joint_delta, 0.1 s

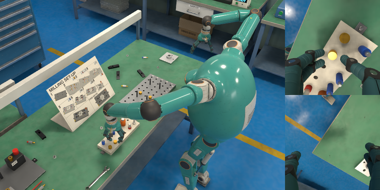R joints 84 115 -78 132 105 -78 -4, 284 -398 191, 1 1 -100, 78 63 1, 126, tips 0 -75 146, 12 74 147, -12 74 147. L joints 81 99 -103 97 -75 60 38, 350 524 54, -5 -3 -100, 87 49 -5, 31, tips 0 25 146, 12 -24 147, -12 -23 146. Torso joints 486. Base. Camera -370 1297 1311, 43 -62 -66, -82 -58 1

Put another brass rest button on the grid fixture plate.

R500501500500500500500500t500500500i500500500m500500500 L486490497496497482501499t500501500i500499500m500500500 B500500500
